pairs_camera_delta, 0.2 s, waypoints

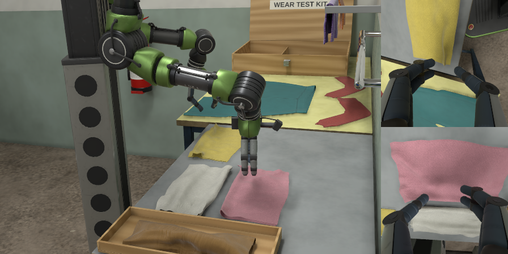R 160 99 1264, 6 94 34, -15 35 -93, 59, tips 0 -39 145, 12 37 146, -12 38 146. L 60 -79 1721, 34 91 22, -88 23 41, 36, tips 0 27 146, 12 -26 146, -12 -26 147. Base. Camera 1405, -5 -94 -34

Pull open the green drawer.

R: position x=+17 y=+25 z=-17 rotation rx=+0.6 ry=+7.4 rz=+3.4 grip=+1 thumb thumb_x=+0 thumb_y=+0 thumb_z=+0 index index_x=+0 index_y=+0 index_z=+0 middle middle_x=+0 middle_y=+0 middle_z=+0 | L: position x=-5 y=-3 z=-3 rotation rx=-0.5 ry=+0.4 rz=-1.1 grip=+1 thumb thumb_x=+0 thumb_y=+1 thumb_z=+0 index index_x=+0 index_y=-1 index_z=+1 middle middle_x=+0 middle_y=-1 middle_z=+0 | base forward=+0 left=+0 turn_left=+0.0
